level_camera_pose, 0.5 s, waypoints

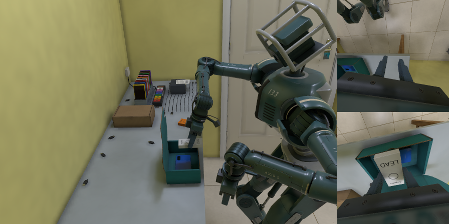R 47 735 1063, -31 95 1, -4 0 -100, 51. L 146 723 702, -10 98 18, -38 13 -91, 30. Base. Camera 874, -3 48 88, 100 7 0
R512684516469595501496500400051 L537681426490598518462513409030 B500500500

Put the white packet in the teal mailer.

R501697504469595501496500400050 L537681425490598518462513409030
